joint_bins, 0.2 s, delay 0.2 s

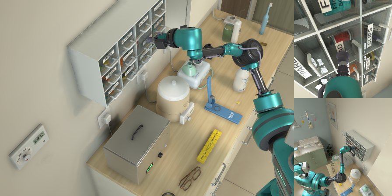R joints 4 122 34 91 69 -72 -32, 443 -518 579, 71 -57 -41, -32 26 -91, 40. Torso joints 478. Camera 636 453 1466, -11 -62 -78, -98 21 -3

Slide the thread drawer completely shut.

125 130 128 122 129 132 126 255 128
